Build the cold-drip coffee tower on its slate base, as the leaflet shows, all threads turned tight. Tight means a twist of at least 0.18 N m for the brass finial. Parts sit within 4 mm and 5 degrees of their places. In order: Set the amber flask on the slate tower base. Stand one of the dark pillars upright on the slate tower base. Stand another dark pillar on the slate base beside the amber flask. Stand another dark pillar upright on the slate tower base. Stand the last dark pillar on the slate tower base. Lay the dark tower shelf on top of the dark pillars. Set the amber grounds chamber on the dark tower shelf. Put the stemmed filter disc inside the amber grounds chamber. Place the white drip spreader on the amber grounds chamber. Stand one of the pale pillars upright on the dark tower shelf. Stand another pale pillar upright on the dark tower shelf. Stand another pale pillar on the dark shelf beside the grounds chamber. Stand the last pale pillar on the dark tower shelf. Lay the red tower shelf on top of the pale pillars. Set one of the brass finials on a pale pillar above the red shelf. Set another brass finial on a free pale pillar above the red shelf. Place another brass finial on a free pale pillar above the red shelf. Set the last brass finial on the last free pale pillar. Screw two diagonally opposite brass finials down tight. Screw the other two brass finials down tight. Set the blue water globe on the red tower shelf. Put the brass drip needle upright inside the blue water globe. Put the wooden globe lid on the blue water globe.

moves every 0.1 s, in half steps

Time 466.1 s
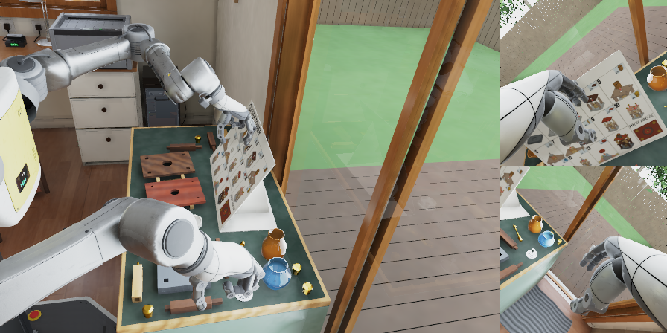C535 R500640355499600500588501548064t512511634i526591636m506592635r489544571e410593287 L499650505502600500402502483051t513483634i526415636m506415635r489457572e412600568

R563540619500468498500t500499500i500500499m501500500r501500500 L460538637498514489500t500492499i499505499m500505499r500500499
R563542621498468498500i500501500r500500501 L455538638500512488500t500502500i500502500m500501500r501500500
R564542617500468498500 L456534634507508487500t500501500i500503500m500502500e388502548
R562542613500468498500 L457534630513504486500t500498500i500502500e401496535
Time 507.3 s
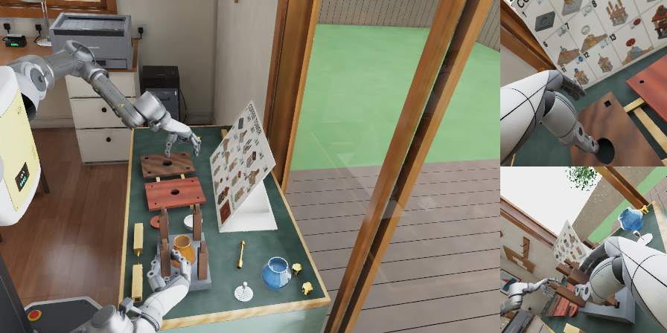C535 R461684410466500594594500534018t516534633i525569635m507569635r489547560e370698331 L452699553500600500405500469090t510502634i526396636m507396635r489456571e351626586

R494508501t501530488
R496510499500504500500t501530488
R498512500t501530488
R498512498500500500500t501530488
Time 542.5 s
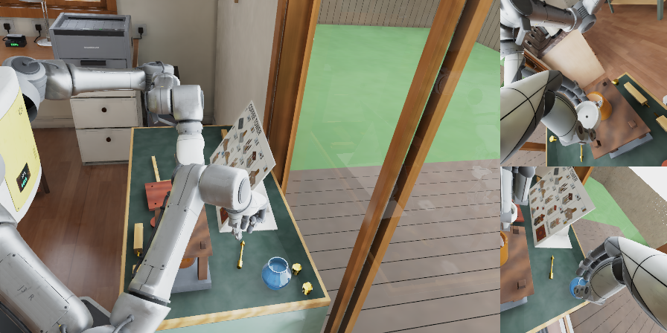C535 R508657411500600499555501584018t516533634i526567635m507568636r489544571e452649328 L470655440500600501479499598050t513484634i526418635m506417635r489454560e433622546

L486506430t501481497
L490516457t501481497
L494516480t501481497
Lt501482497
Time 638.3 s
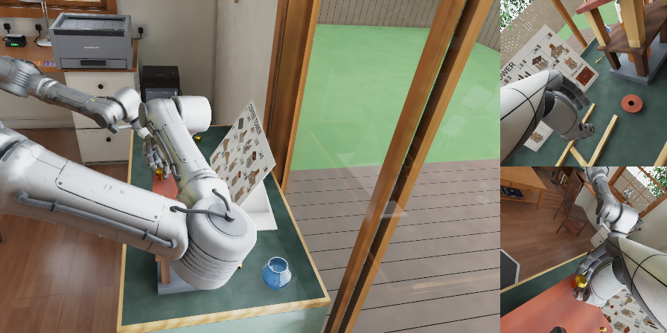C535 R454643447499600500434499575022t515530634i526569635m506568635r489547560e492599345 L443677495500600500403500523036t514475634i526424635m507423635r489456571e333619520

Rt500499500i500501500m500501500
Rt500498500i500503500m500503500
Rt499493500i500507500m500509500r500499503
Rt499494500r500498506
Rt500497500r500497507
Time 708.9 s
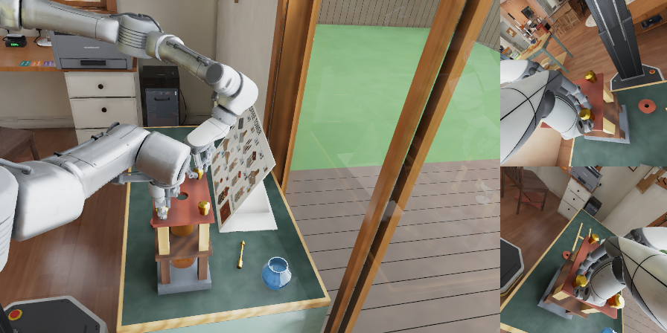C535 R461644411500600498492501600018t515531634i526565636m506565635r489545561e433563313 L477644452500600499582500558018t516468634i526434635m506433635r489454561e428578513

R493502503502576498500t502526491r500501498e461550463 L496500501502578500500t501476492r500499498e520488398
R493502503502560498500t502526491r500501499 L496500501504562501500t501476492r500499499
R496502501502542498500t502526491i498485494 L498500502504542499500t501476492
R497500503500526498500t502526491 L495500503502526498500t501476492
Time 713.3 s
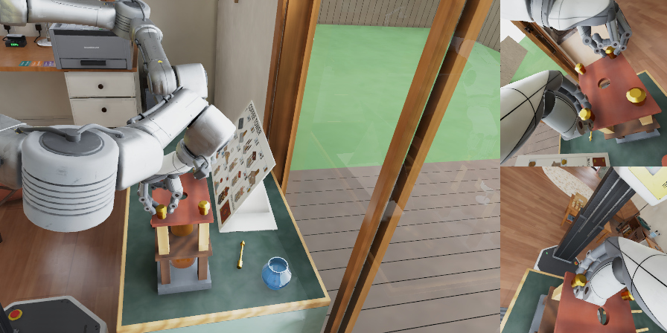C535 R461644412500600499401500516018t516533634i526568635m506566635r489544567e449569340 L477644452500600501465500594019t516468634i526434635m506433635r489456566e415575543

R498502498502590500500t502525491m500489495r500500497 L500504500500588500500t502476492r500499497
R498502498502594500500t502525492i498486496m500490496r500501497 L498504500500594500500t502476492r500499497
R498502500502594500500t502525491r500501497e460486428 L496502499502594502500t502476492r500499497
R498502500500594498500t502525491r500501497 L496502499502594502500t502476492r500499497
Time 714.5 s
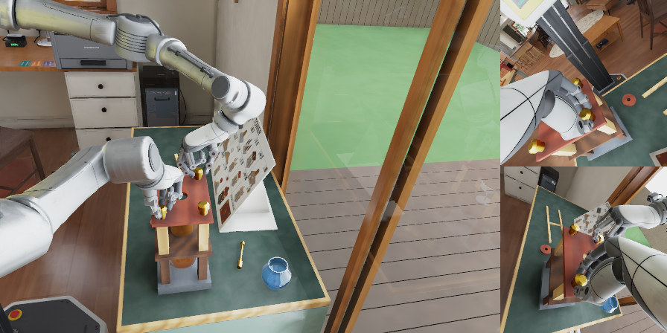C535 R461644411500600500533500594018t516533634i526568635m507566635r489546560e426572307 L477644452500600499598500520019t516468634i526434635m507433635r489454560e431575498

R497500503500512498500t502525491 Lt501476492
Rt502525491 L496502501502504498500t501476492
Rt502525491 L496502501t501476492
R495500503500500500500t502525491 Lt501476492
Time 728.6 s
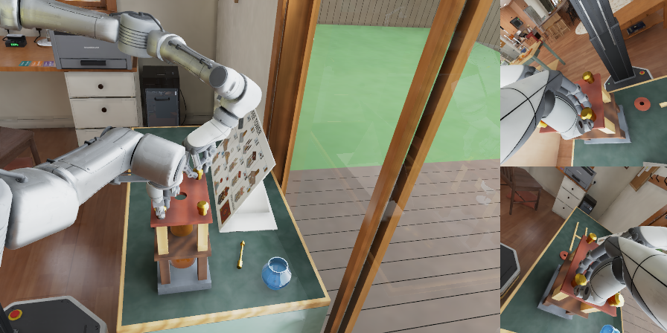C535 R461644412500600500490500599018t516533634i527568636m506566635r489547560e432564312 L477643451500600500584500554019t516468634i526432635m507434635r489454560e430576508

Ri499501500m501501500 Li499499500m500499500
Lm500499500
Rt500500499i500501500m500501500 Lt500500499i500499500m500499500
Rt500498500i500502500m500502500 Lt500502500i500498500m500497500
Rt499495500i500506500m499507500r500499503 Lt499506500i500494500m500492500r500501503
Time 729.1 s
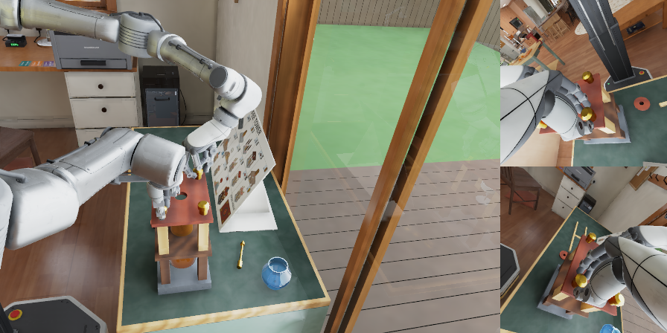C535 R461644412500600500490500600024t515530634i526571636m507569635r489547560e432564312 L477644451500600500584500554025t515470634i526429636m507431635r489454560e430576508

Rt499493500i500507499m499510499r500499505 Lt499507501i500493500m500490500r500502506
Rt499495500i500504499r500499506 Lt499504500i500495500m500494500r500503507
Rt500498500m500503500r500499506 Li500499500r500502507
Rr500499505 Lr500501505
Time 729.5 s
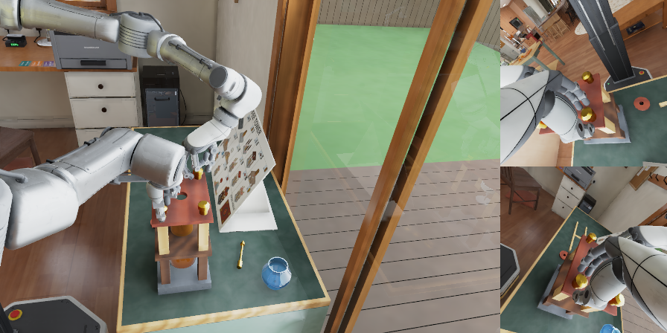C535 R461644412500600500490500600037t514524634i526576635m506578635r489545568e432564312 L477644452500600500584500554036t514475634i526423636m507423635r489457569e430576508

Rr500498504
Rm500499500 Lr500500502
hold
Rr500500501
R498496502 L496496501
R498476502 L495476503
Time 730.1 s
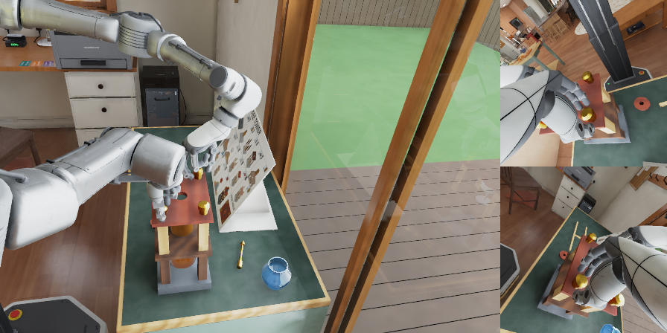C535 R461644412500600500490500600036t514524634i526576635m506577635r489544571e432564312 L477644451500600500584500554036t514475634i526424636m507423635r489457571e430576508

R498454502500496500500 L495454503500496500500
R505454503498476500500 L491450504500476500500
R513466507498452500500 L483460504500452500500e486480567
R522478511500434500500 L476474509498436500500
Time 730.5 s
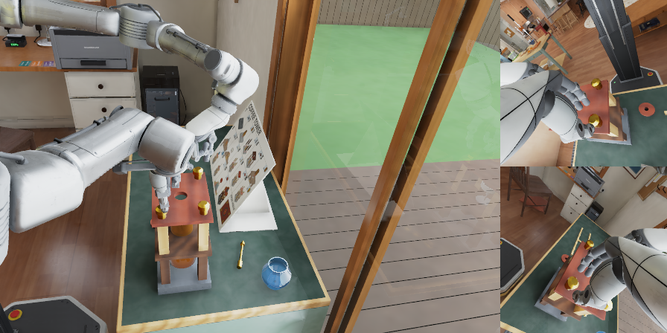C535 R462636411501600499474501597036t514524634i526576635m506577635r489544571e434560314 L476635451500600500574499567036t514475634i526424636m507423635r489457571e428572517

R526486512500426502500 L472482508498428500500
R525492509500424502500 L470490508498424502500
R521494507500424500500 L470492506498424502500e459488585
R519498506498424500500 L470498506498424500500e461478576
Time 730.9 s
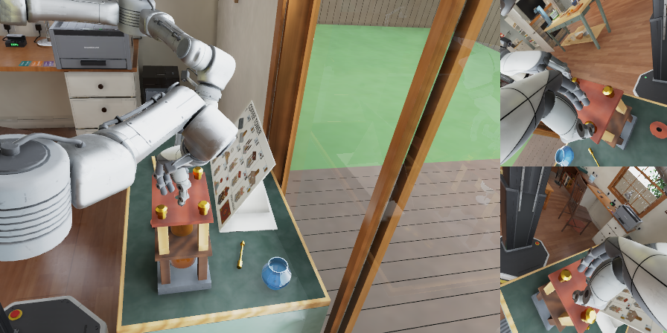C535 R468634413500600501428500570036t514524634i526576635m506577635r489544571e443564326 L471633453500600501530499595036t514475634i526424636m507423635r489457571e420569537

R521498507498424500500 L471500504498426500500
R521500507498424500500e542508591 L472508504498426500500
R521500507498422500500 L476514505498426500500e468500544
R521500507498424500500 L477516501498426500500
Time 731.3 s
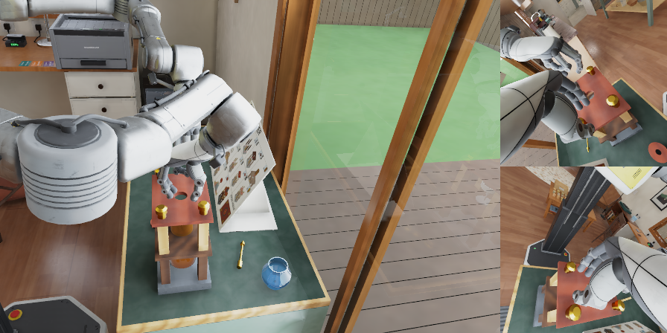C535 R473634414500600501403500522036t514524634i526576635m506577635r489544571e451566342 L466634454500600501477499597036t514475634i526424636m507423635r489457571e413564549

R521502507496424499500 L474516497498426500500
R523502507496424499500e524486587 L473512492498426500500
R522504505498424500500e524456589 L473508490498426498500
R523504505498422498500e515444583 L474506488500424498500
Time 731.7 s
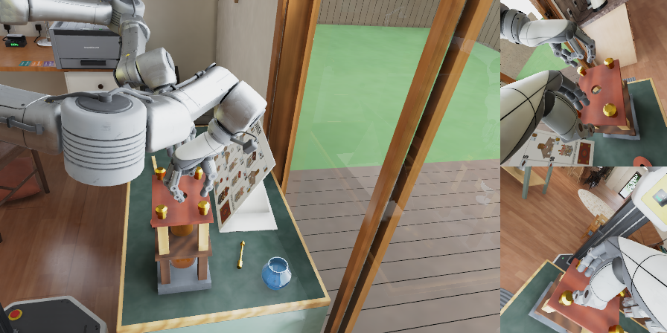C535 R478635415499600501405500469036t514524634i526576635m506577635r489544571e455562358 L462636453500600500431500573036t514475634i526424636m507423635r489457571e408577552

R525506505498424498500e514458577 L474504486500424498500
R524510503498430498500e509468565 L475500484500424498500
R518522502498438500500e504496548 L471504482500426498500
R510532500498460498500e504516529 L471506482500432498500
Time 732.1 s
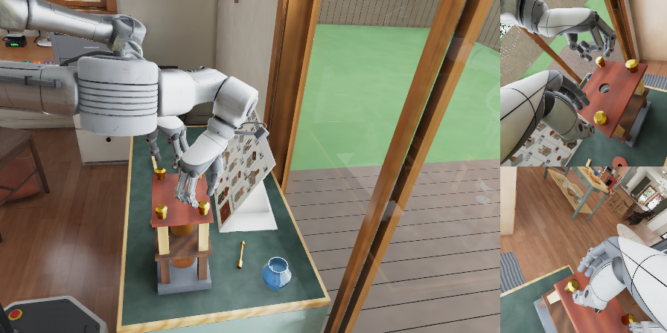C535 R483637416499600500432500427036t514524634i526576635m506577635r489544571e457555369 L457637450500600499404500527036t514475634i526424636m507423635r489457571e410591544

R502536498498482498500e502526521 L473510482502440500500
R498526498 L480522488502460500500
L489534494
L494526499502496500500
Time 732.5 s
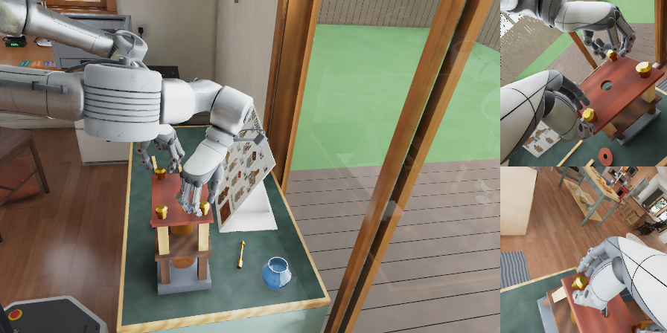C535 R484643416500600499438500422036t514524634i526576635m506577635r489544571e457558371 L453641448500600499400500497036t514475634i526424636m507423635r489457571e412599535

L498510502
hold
hold
R498500500
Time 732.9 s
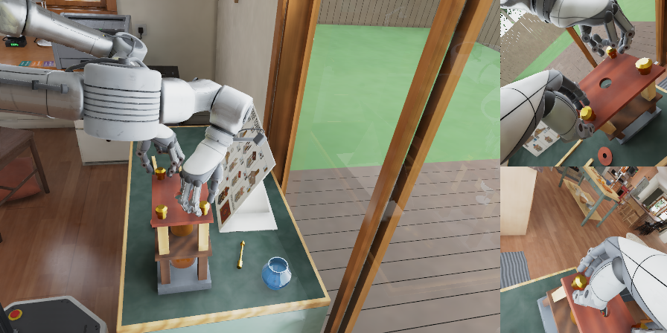C535 R484642416500600499438500422036t514524634i526576635m506577635r489544571e457558371 L453643448500600500400500497036t514475634i526424636m507423635r489457571e412600535

Re500516502
Re499534496
Re498542491 Li500502500m500501500
Rt501504500i500497500m500496500e498536498 Lt500497501i500506500m500504500
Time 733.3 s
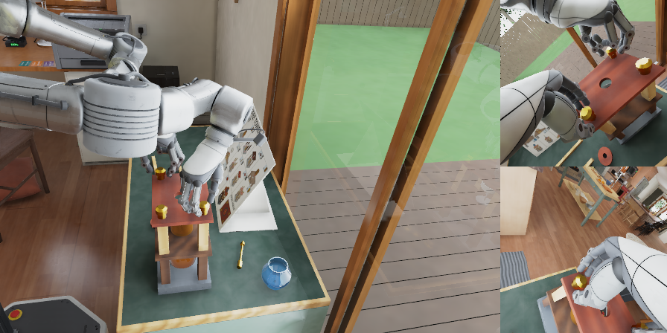C535 R484643416500600500438500422036t514524634i526576635m506577635r489544571e457563369 L453643448500600500400500497035t514475634i526425636m507424635r489457571e412600535

R498498500502498500500 L498498498t501496501m500505500
Rt501504500i500497500m500496500e498516500 Lt501496500i500506500m500505500
Rt500503500i500497500m500496500 Lt501494500i500506500m500505500
Rt500503500i500497500m500496500 Lt501495500i500506500m500505500
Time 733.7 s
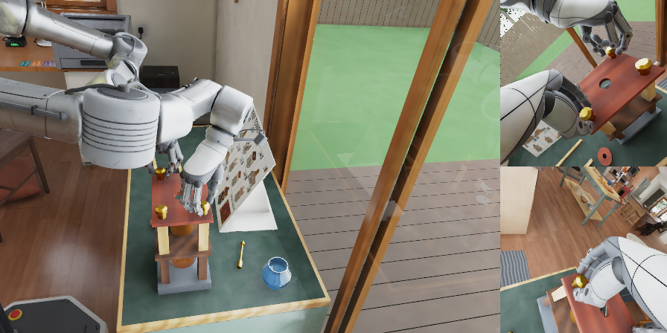C535 R484643416500600500438500421026t515529634i526572635m506571635r489544571e456566368 L453643448500600500400500497023t515470634i526431636m507430635r489457571e412600535

Rt500503500i500497500m500496500 Lt501496500i499501499m500505500
Rt500503500i500497500m500496500 Lt500501500i499500499m500505500
Rt500498500i500497500m500496500 Lt501492498i499507498m500503499
R496498499500502502500i500497500m500501500 Lt502483495i499512497m500506497r500500497
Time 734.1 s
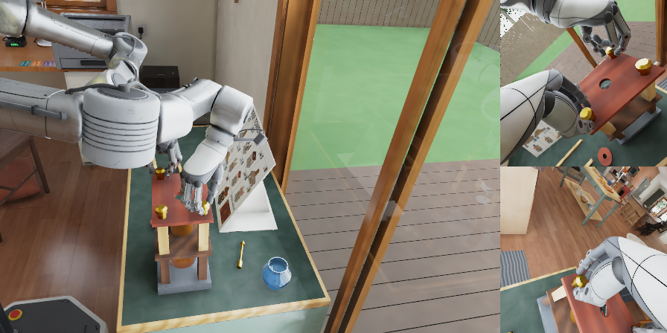C535 R484643416500600500438500421023t515529634i526569635m506568636r489544571e457566368 L453643448500600500400500497021t515469634i526432636m507433636r489457571e412600534

R498500500500506500500i499496501 L498500500500504498500t502479494i498513497m499507496
R498502500498522500500 L498502500500520498500t502481494r500500497
R496502499498542500500t500506499i499499499m500496499r500500499 L498504502500542500500t502481494r500500497
R496502499500568500500t501512498i499497498m500493498r500500497 L498504502500570502500t502479493i498513496m500508497r500500497
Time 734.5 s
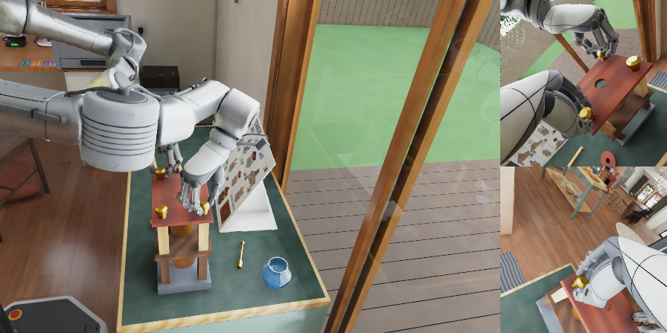C535 R484643416500600499423499436021t515529634i525567635m506567635r489544571e456567368 L453643448501600500402501518019t516468634i526433636m506433635r489457567e411598538

R498500500500592498500t501512497i499497498e497512477 L498504502500594502500t502477492i498515495m500509496r500500497
R498500500500606500500t501513497i499494498m500494498r500500497 L498504502500606500500t502474491i498516494m500510495r500499497
R498500498502610500500t501515496i499492497m500493497r500500497e492504449 L496504501500608500500t502475491r500499497e503398544
R498498498502602500500t501517495i499491497m500492496r500500497 L496504499500602502500t502475491m500510496r500499497
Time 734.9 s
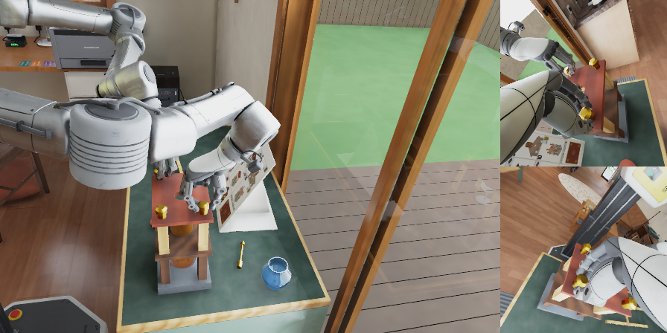C535 R484643416500600499400500506019t515531634i525567635m507567635r489544567e455568359 L453643448501600501440500580018t516467634i527433636m506434634r489456563e409582550

R499498496502594500500t501519494i499490497m500491496r500500497 L498504500500594502500t502475491r500499498
R498498498502588500500t502522493i498490497m499490496r500501497e482500433 L500504502500586502500t502475491i496515495r500499498
R498498498502580500500t502523493i498489497m499489496r500501497 L501502504500578500500t502475491r500498499e541408453
R496498499502576498500t502523492i498489496r500501497 L502502502500572500500t502475491e526484463
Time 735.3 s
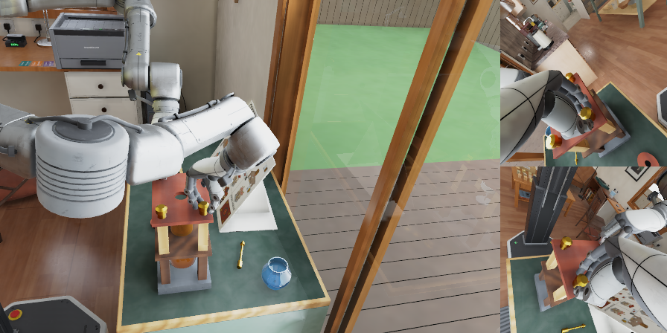C535 R484643416499600499421500561018t515532634i526567635m506566635r489545563e451567345 L454643448501600501496499600018t516467634i526433636m507434635r489454561e416557545

R496498499500578498500t501523492e475484433 L496502501500578502500t502475491
R498498500500592500500t501523492r500501498 L496502501500594502500t502475491
R500498500500600500500t501522492 L496502501500602502500t502475492
R498500498500594498500t501522492m500489495r500501499e470462440 L494502499502596502500t501475492
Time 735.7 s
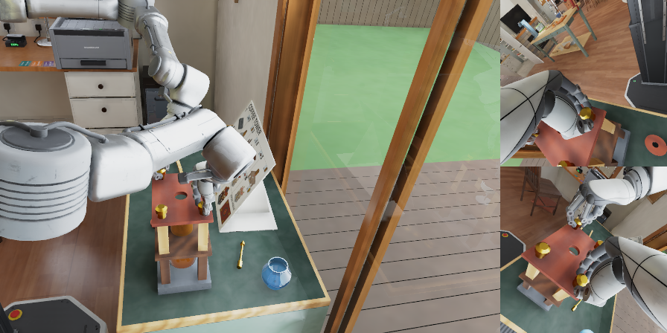C535 R484643416499600498475501597018t516532633i526567635m506566635r489546561e445563330 L454643448501600499557500582018t516467634i526433636m507433635r489454561e421565536

R497500497501586496500t501522493 L494502499502586500500t501475492
R497498497503578497500t501521493 L496502501502580500500t501475491
R494498501502572498500t501521493e477516464 L495502503502576500500t501475491e526510426
R493498503502570500500t501521493 L496502501502572500500t501475491
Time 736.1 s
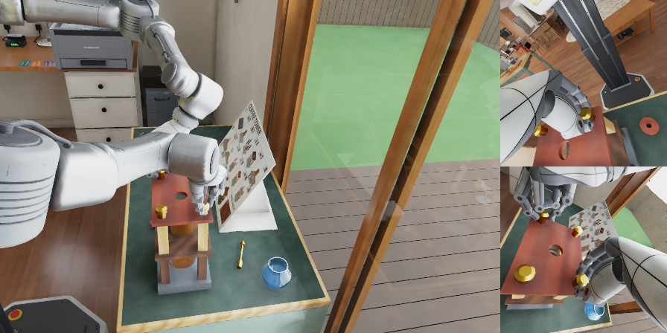C535 R484643416499600499530501595018t516532633i526567635m506567635r489546560e440557322 L453643448501600499592499539018t516468634i526433636m507434635r489454561e427569522

R493498503500566498500t501522493e467602464 L498502502502566500500t501475491e520498433
R495498503501560496500t501522492 L496502501502560500500t501475491e517486438
R496498501500548498500t501522492 L496502501502548500500t501475491
R497498503500530498500t501522492 L497502503502532500500t501475491
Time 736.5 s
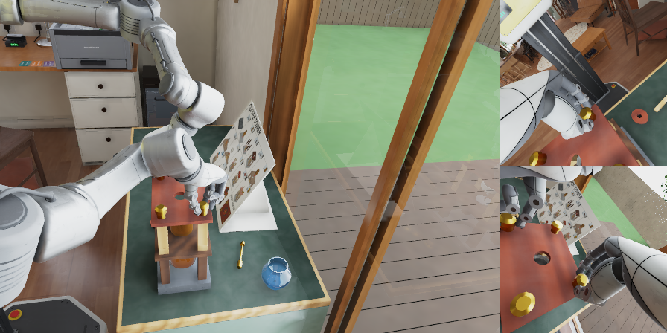C535 R484643416499600500564501577018t516532633i526567635m506567635r489546560e435574316 L453643447500600500600500502018t516467634i526433636m507433635r489454561e430566511

R497498503500516498500t500518494i498490497m500490496 L497502503502518500500t501475491i498516495
Rt500514496i498492498m500492497r500501500 Lt501475491
Rt500514496 Lt501475491
Rt500515496i499493498 Lt501475491
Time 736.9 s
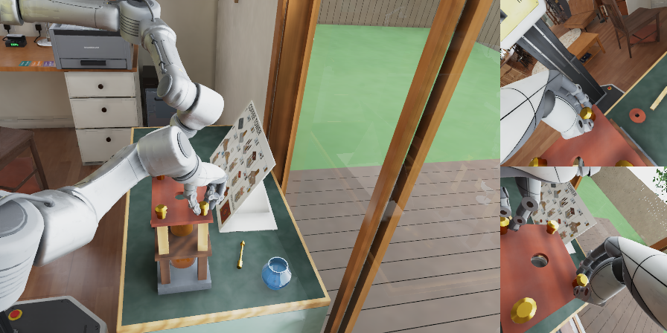C535 R484643416500600500567500574019t515531634i526567635m507567635r489547560e434576316 L453643447500600500600500496018t516467634i527433636m507433635r489454561e431566509

Rt500515496 Lt501475491
Rt500515496 L498498502t501475491
Rt500515496 Lt501475491
Rt500515496 Lt501475491
Rt500515496 Lt500475491
Rt500509498i499496499m500495498 Lt500485495i498510497m500506497
R497496503t500502500i500499500m500499500 L497500503498500500500t500497500i500502500m500501500
Rt500499500i500501500m500501500 L497502503498498500500t500501500i500499500m500499500
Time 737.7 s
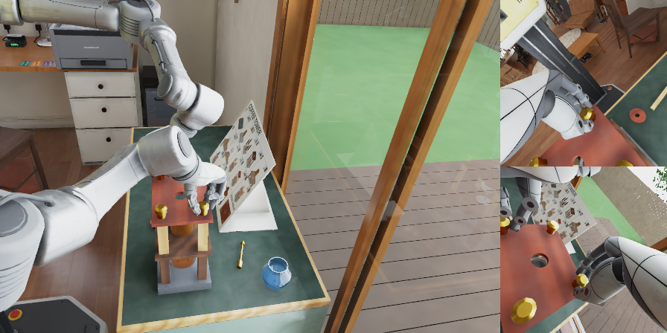C535 R484643416500600500567500574021t515530634i526568635m507567635r489547560e434576316 L453643447500600500600500497020t515469634i527432636m507433635r489454561e431566509

R497496503500498500500 L495498503
R498496502500490500500t500499500i500501500m500501500 L496496501500490500500i500499500m500499500
R498494502500476500500i500501500 L496496501500476500500t500500499i500499500m500499500
R496496501500458500500t500497500i500504500m500503500 L496498501500458500500t500503500i500496500m500496500
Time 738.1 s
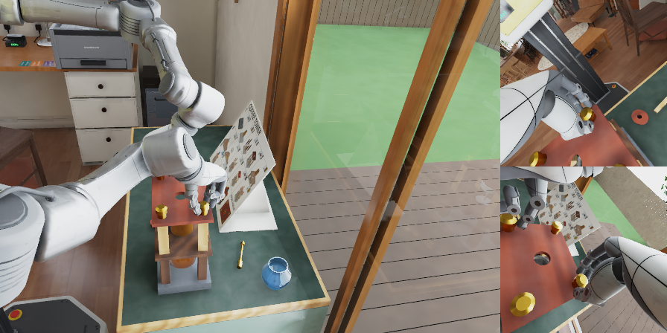C535 R484643416500600500558500582024t515529634i526570635m507569635r489547560e435573316 L453643447500600500600500509023t515470634i527430636m507431635r489454561e430567511

R495498503498440500500m500504499e523434519 L495498503500442500500t499505500i499493499m500494500r500502504e488502545
R498498502498430500500t500499499 L497498503500430500500i499495499m500496500r500501506
R502494500500428500500i500500499 L497498503498426500500t500501500m500498500r500501506e481498561
R500496502500426500500t500501500i500501500m500502501r500498505e525494536 L497498503498424500500t500499500i499500500r500501506
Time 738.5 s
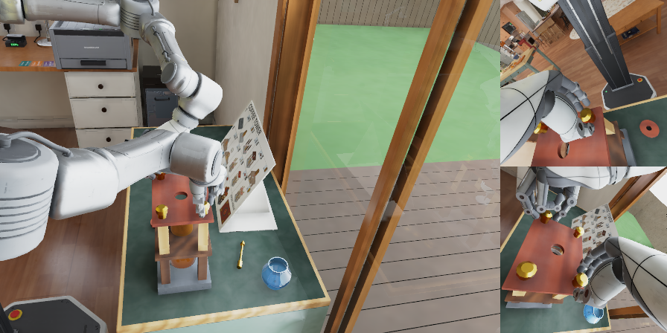C535 R485643416500600499512500599028t515528633i526572635m507573634r489547560e440560321 L453643447500600501583500555032t515474634i526425635m507426635r489455567e427566522

R497496503500424500500t500500501r500497507e521542535 L498496502498422500500i499501500
R493498503500416502500r500497507 L498498500498416500500r500501503
R494498501500402502500r500499505 L498500502498402498500e466470573
R495494503500400502500r500500504 L497498503498402498500
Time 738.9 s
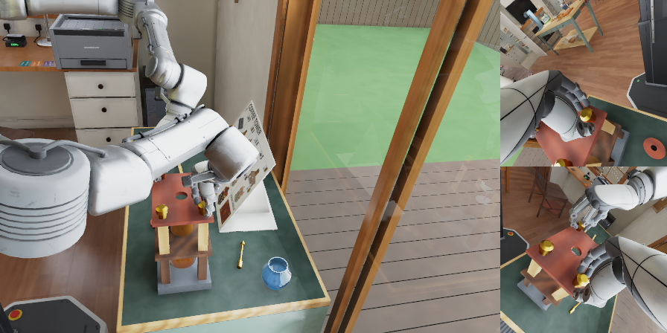C535 R484643416501600501451500587030t515528634i526574635m507574635r489544569e444567329 L454643447500600502533498594031t515473634i526426635m507426635r489456571e421562536

R495496505500414502500r500500503 L495496505498416500500e484426529
R495500503498430502500 L493498503496430499500
R496498499496436501500i499501500 L496496499498436498500e485480523
R497498497496434499500 L491498496498436500500
